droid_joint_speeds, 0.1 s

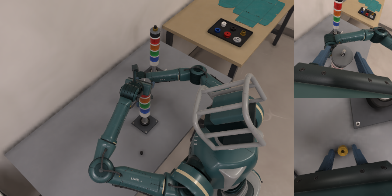R joints 81 21 -89 64 -96 84 -137, 573 -130 12, 0 0 -100, -1 100 0, 49. L joints 104 34 -76 103 -76 54 4, 468 -39 350, 29 -76 -58, -94 -35 0, 69. Torso joints 264. Base. Camera -38 552 1239, 39 -47 -79, -77 -64 0

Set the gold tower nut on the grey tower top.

[0.00, 0.00, 0.00, 0.00, 0.00, 0.00, 0.00, 0.84, 0.00, 0.00, 0.00, 0.00, 0.00, 0.00, 0.00, 0.37, 0.000, 0.000, 0.000, 0.00]
